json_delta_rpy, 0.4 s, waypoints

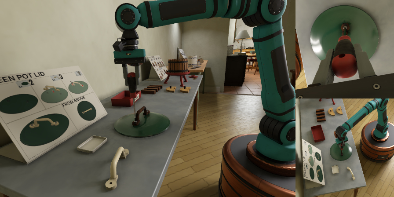R 809 -76 207, 0 0 -100, 92 -39 0, 31. Camera 924 527 319, -27 -92 -28, -96 29 -5

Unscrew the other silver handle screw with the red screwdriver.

{"arm": {"position": {"x": -1.8, "y": -0.6, "z": -5.7}, "rotation": {"roll": -0.1, "pitch": -0.2, "yaw": 38.6}, "grip": 0.20}}
